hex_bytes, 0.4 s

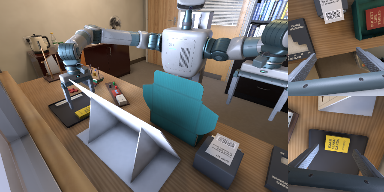R -325 417 634, 0 100 0, -69 0 -73, 109. L 387 327 440, 0 100 0, -69 0 73, 128. Base. Camera 492, -1 52 85, 100 1 0

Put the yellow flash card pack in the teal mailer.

7ED80C87080080080026D800800800800800800000800800800
